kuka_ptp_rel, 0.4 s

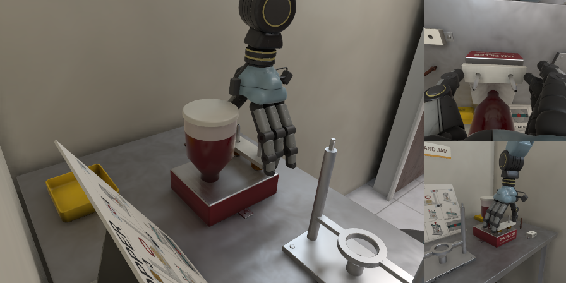R joints 18 37 18 107 -14 35 -108, 714 -32 902, 6 5 -100, -43 90 2, 131, tips 0 -80 176, 30 95 176, 0 74 179, -30 94 176. Torso joints 499. Camera 911 572 1268, -16 -85 -50, -98 18 1

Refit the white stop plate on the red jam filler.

GRIP(142.4)
SET_thumb({thumb_x 0.0, thumb_y -16.8, thumb_z -1.1})
SET_index({index_x 0.0, index_y -5.0, index_z 2.4})
SET_middle({middle_x 0.0, middle_y 24.5, middle_z -0.9})
SET_ring({ring_x 0.0, ring_y -2.9, ring_z 1.9})
